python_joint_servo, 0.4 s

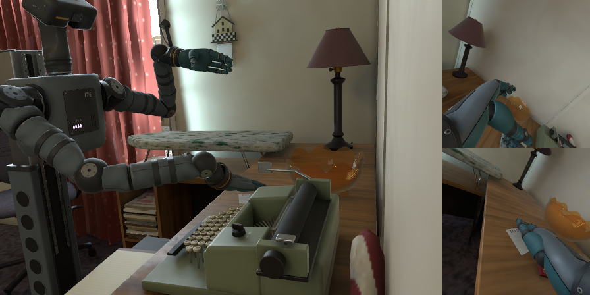R joints 51 2 -46 54 68 -55 -34, 528 100 -16, -5 25 -97, 49 85 20, 28, tips 55 104 75, 27 140 101, 5 154 102, -18 145 97, -39 121 87. L joints 31 67 20 140 62 -83 109, 420 242 384, 68 -63 -37, -70 -71 -9, 96, tips 15 12 123, 21 -106 124, 4 -106 125, -13 -107 122, -28 -104 102. Torso joints 602. Camera 871 -826 374, -37 90 -21, 93 37 -7
right.servo_j([0.890, 0.035, -0.796, 0.943, 1.193, -0.962, -0.591])
right.gripper.move(0.028)
right.move_thumb(0.055, 0.104, 0.075)
right.move_index(0.027, 0.140, 0.101)
right.move_middle(0.005, 0.154, 0.102)
right.move_ring(-0.018, 0.145, 0.097)
right.move_little(-0.039, 0.121, 0.087)
left.servo_j([0.534, 1.172, 0.357, 2.439, 1.088, -1.442, 1.906])
left.gripper.move(0.096)
left.move_thumb(0.015, 0.012, 0.123)
left.move_index(0.021, -0.106, 0.124)
left.move_middle(0.004, -0.106, 0.125)
left.move_ring(-0.013, -0.107, 0.122)
left.move_little(-0.028, -0.104, 0.102)
torso.move(0.602)

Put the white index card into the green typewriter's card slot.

right.servo_j([0.880, 0.026, -0.794, 0.917, 1.197, -0.944, -0.619])
right.move_index(0.026, 0.143, 0.097)
right.move_middle(0.005, 0.153, 0.102)
right.move_little(-0.040, 0.123, 0.085)
